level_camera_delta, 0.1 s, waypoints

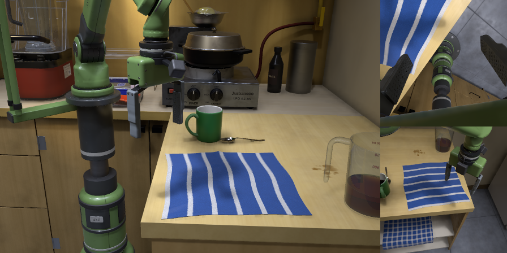R -63 247 681, 0 100 0, -69 0 -73, 104. Camera 1234, 0 35 94, 100 -1 0

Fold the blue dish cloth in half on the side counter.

R509525476500481500466
